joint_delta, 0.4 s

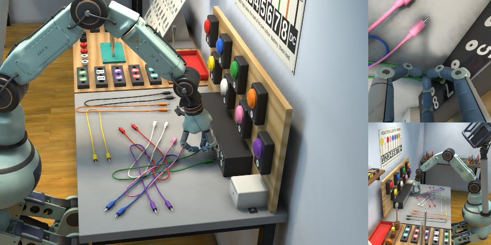R joints 13 28 94 12 31 -22, 568 -114 32, 26 1 -96, 96 1 27, 11, tips 0 -24 134, 8 -2 135, -8 -2 135. Torso joints 105. Base. Camera 202 -1495 988, 18 84 -52, 98 -19 4

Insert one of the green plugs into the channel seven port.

R505485568724342279490t500501500i489502494m512502494 B500500500
